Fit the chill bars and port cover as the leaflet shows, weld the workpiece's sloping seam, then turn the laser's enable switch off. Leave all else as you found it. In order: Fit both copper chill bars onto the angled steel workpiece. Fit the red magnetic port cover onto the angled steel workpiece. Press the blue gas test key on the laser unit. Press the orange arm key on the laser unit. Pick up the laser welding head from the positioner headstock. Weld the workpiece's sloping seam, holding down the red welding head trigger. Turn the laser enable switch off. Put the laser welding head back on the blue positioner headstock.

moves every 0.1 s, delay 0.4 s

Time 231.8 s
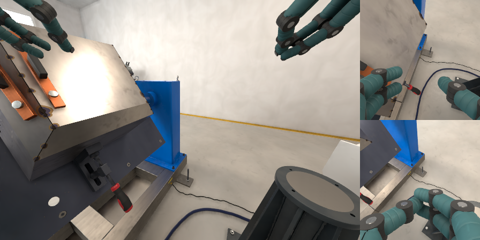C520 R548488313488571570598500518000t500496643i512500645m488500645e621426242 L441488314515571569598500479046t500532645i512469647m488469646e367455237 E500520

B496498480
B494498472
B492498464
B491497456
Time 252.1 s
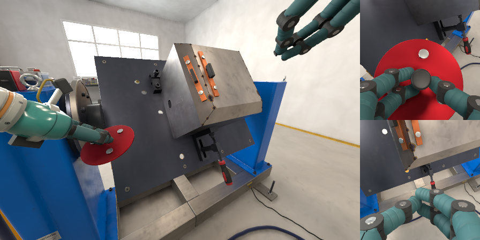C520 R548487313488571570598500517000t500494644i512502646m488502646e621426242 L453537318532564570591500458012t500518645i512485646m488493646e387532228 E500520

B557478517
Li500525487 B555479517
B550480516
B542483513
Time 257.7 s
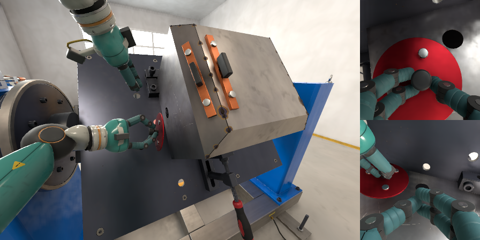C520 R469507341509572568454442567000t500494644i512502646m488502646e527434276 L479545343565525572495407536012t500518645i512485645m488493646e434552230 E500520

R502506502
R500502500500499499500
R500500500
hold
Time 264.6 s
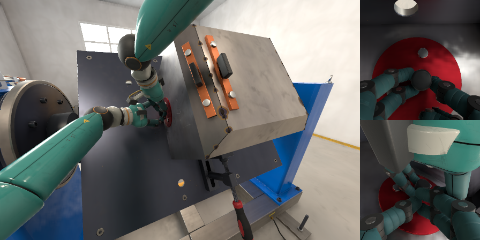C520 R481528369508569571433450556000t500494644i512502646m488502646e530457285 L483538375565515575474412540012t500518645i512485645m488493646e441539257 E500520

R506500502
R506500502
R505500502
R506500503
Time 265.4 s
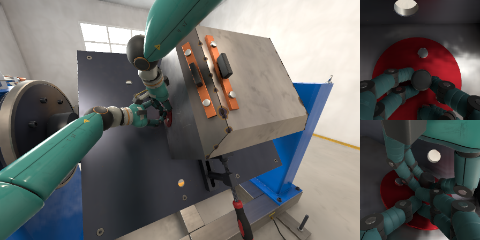C520 R485528370507570571433450555000t500494644i512502646m488503646e533456286 L483538375565515574474412540012t500518645i512485645m488493646e441538257 E500520

hold
hold
R505500503
R509500504
R509500504
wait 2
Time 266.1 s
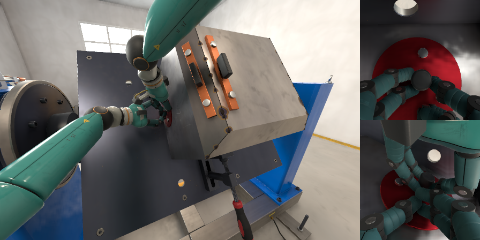C520 R485528370508570571433450556000t500494644i512502646m488502646e532456286 L483538375565515575474412540012t500518645i512485645m488493646e441538257 E500520

Lt500515500i500490500m500492499
Lt500514500i500491500
Lt500514500i500491499m500492499
Lt500508500i500490499m500492498
Lt500501500i500487500m500489500
Lt500499501i500487502m500486502
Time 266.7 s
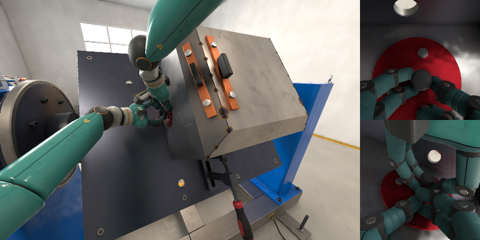C520 R485529370507570571433450555000t500494644i512502646m488503646e534456286 L483538375565515574474412540014t500520644i512484645m488492646e441538257 E500520

Lm500484503
Li500496502m500486502
R508499505 Lm500482502
Lm500482501
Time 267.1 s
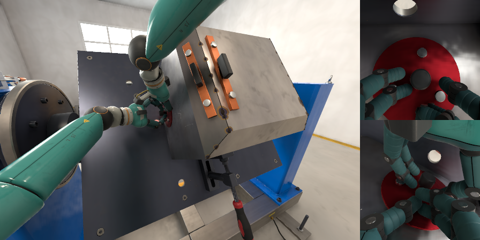C520 R485529370507570571433450555000t500494644i512502646m488504646e534456286 L483537375565515575474412540040t500533644i512471644m488481644e441539257 E500520

L502503500m500482501
Lm500482501
Lm500482501
Lm500482501
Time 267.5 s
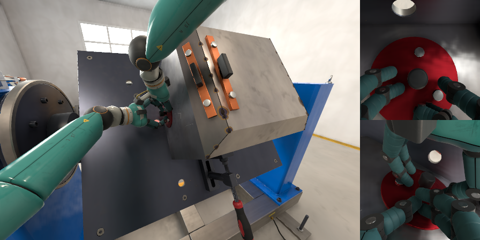C520 R485529370507570571433451555000t500494644i512502646m488504647e534456286 L482537375565514575474412540048t500532645i512462646m488472646e441539257 E500520

L500504499m500482500
L496503497m500482500
L496501496
R508497505501502499500 Lm500502500
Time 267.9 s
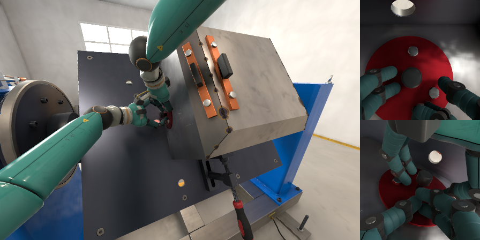C520 R485529370507570571433451555000t500494644i512502646m488504647e534456286 L482537375565514575473412540050t500532645i512462647m488466646e441538257 E500520

Lm500511500
Lm500512500
Lm500509500
hold
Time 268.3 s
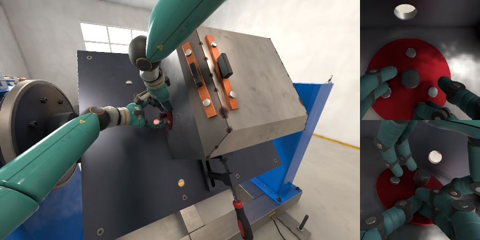C520 R485529370507570571433451555000t500494644i512502646m488504647e534456286 L481537374565515575474412540059t500532645i512462647m488449646e440539256 E500520

hold
L502502501
hold
hold
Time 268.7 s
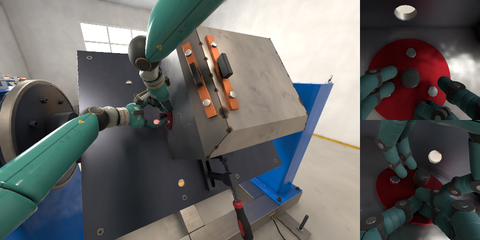C520 R485529370507570571433451555000t500494644i512502646m488504647e534456286 L480537374565515575474412540054t500532645i512462647m488460646e440539256 E500520

hold
hold
hold
hold
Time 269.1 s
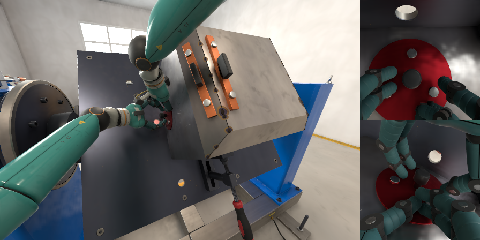C520 R485529370507570571433451555000t500494644i512502646m488504647e534456286 L481538374565515575474412540053t500532645i512462647m488462647e440539256 E500520

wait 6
R486498496
R467497486
R466491476
R483482476 Li500503500
R495485485 Li500506499
Li500507499m500501500
Li500508499
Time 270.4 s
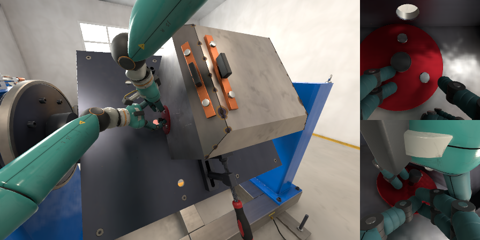C520 R476528366508570571433451556000t500494644i512502646m488503646e528458284 L481538374565515575474412540054t500532645i512460647m488462646e440539256 E500520

R499500500 Li500508500
Lm500499501
Li500506500m500497501
R503508504 Li500503500m500496501
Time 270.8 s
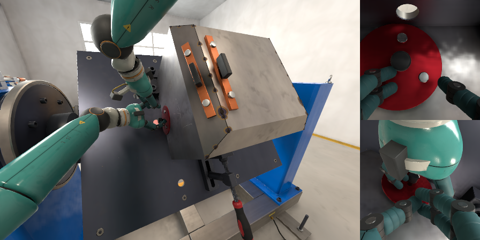C520 R474523361508569571433451556000t500494644i512502646m488503646e526452282 L481538374565515575474412540052t500532645i512462646m488463646e440539256 E500520

R507521512 Li500501500m500495501
R511529517
R512528517
R511522514
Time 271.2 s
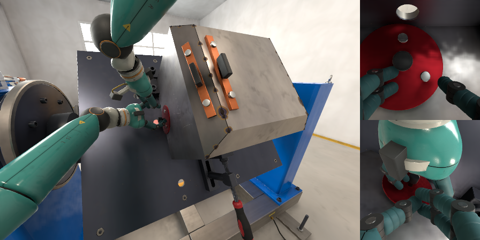C520 R474523361508569571433451556000t500494644i512502646m488503646e526452282 L481538374565515574474412540051t500532645i512464647m488463647e440539256 E500520

R510514511
R510507508
R511503506
R511501504
